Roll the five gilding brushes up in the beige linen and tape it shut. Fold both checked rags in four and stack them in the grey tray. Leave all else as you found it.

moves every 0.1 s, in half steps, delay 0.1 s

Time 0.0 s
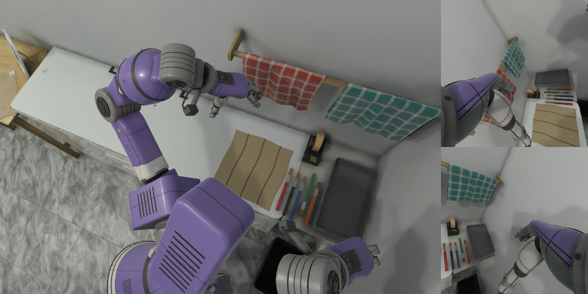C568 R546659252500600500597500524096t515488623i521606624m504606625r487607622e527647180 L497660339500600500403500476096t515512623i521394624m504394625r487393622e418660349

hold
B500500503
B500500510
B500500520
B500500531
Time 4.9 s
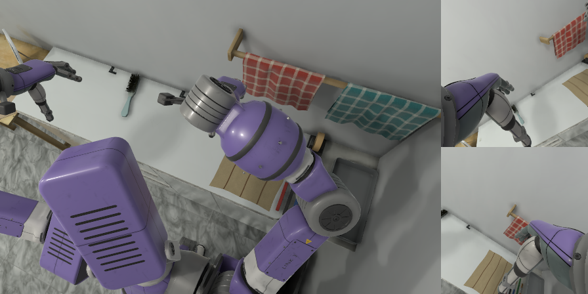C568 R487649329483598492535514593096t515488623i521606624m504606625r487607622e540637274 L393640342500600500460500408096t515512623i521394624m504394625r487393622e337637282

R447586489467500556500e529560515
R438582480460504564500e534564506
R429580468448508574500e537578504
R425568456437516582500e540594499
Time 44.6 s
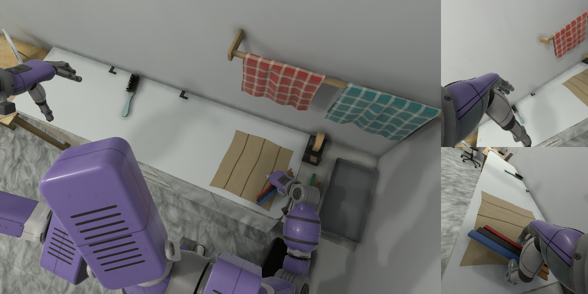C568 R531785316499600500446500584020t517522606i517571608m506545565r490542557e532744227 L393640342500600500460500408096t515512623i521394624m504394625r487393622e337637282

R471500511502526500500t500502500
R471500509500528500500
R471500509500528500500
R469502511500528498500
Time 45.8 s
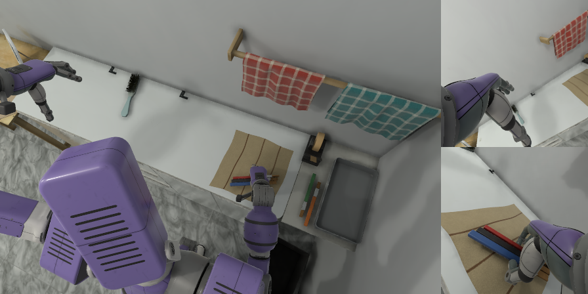C568 R511786324500600500506500600021t517522607i517571607m506545565r490542557e506754227 L393640342500600500460500408096t515512623i521394624m504394625r487393622e337637282

R477502508500528500500e487502504
R481502507500526500500e489502506
R485502507500528500500e491502508
R489506504500528500500i501495499e495500505
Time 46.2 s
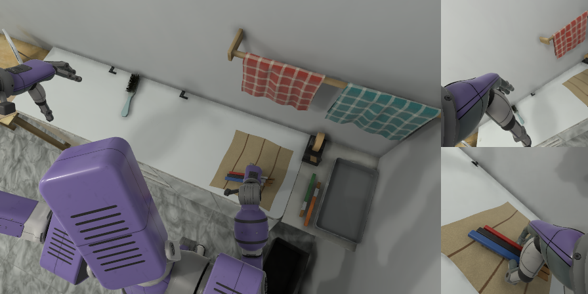C568 R507787325500600500527500596021t517522607i517571607m506545565r490542557e504754229 L393640342500600500460500408096t515512623i521394624m504394625r487393622e337637282

R492508503500524500500e499500504
R496514501500516500500e504500501
R500518500500510500500e506500499
R502512500e506498499
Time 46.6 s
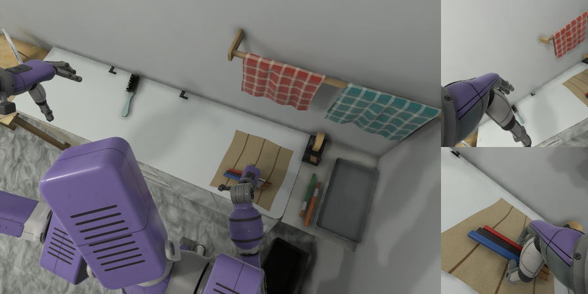C568 R506789325500600500539500592021t517522607i517570608m506545565r490542557e504754229 L393640342500600500460500408096t515512623i521394624m504394625r487393622e337637282

hold
hold
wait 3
R500502500
R500506500e512498500
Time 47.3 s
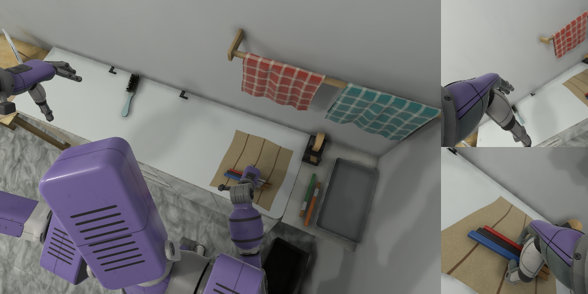C568 R506790325500600500540500591021t517522607i517570608m506545565r490542557e505754229 L393640342500600500460500408096t515512623i521394624m504394625r487393622e337637282

R500506500e514498500
R500506502
R500506500
R500506500
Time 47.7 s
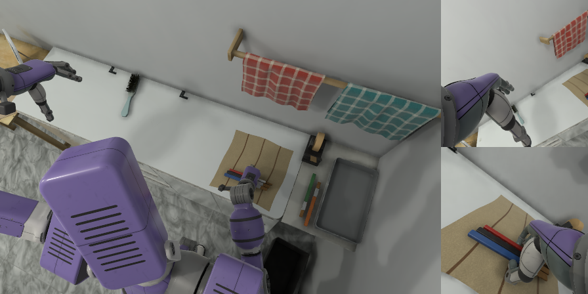C568 R506792325500600500540500591021t517522607i517570608m506545565r490542557e506754229 L393640342500600500460500408096t515512623i521394624m504394625r487393622e337637282

R500506500
R500500500
hold
hold
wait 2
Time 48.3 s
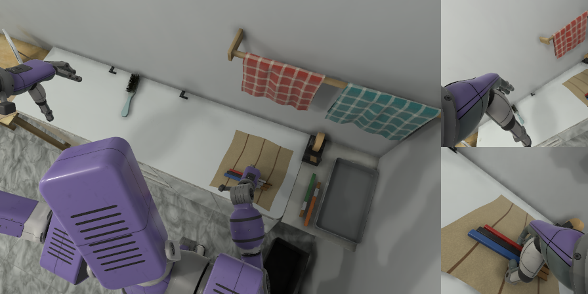C568 R506792325500600500540500591021t517522607i517571608m506545565r490542557e506754229 L393640342500600500460500408096t515512623i521394624m504394625r487393622e337637282

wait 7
R500500500t500502499i501496499
R500498500t500501500i500498500
Rt500499500i500501500
hold
Rt500498500i500502500
Rt500497500i500502500
Rt498496500i499505499
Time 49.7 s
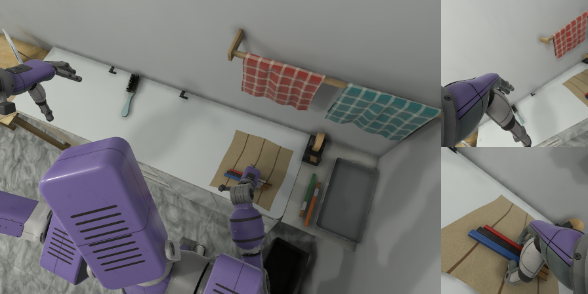C568 R506792325500600500540500591023t517520607i517572608m506545565r490542557e506754229 L393640342500600500460500408096t515512623i521394624m504394625r487393622e337637282

Rt499497500m500499505r500499504
Ri499503500m500499507r500499505
Rm500499507r500499505
Rm500500504r500499505
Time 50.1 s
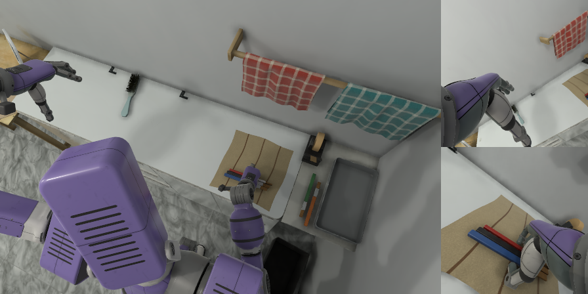C568 R506792325500600500540500591029t516517607i516577608m506543570r490541561e506754229 L393640342500600500460500408096t515512623i521394624m504394625r487393622e337637282

Rm500500503r500499504
R500498500
R500480500
R502460500
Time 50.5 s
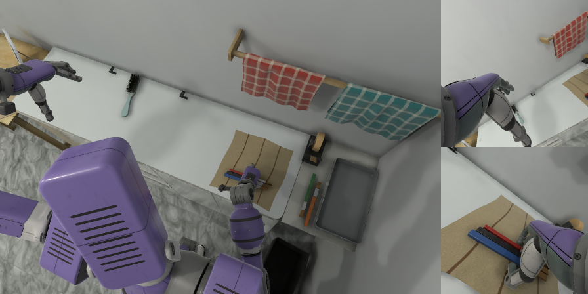C568 R506792325500600500540500591029t516516607i516577608m506543574r490540565e506754229 L393640342500600500460500408096t515512623i521394624m504394625r487393622e337637282

R502454498500500498500
R502456498
R502474500
R500492500
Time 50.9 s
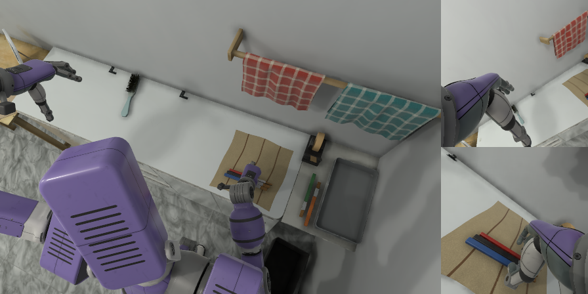C568 R506782325500600500540500592029t516516607i516577608m506543574r490540566e507754231 L393640342500600500460500408096t515512623i521394624m504394625r487393622e337637282

hold
R500500500
R502500500t500498501i500502501
R508498499500494500500t499493509i499508510
R515494495500486500500t499490514i499513517
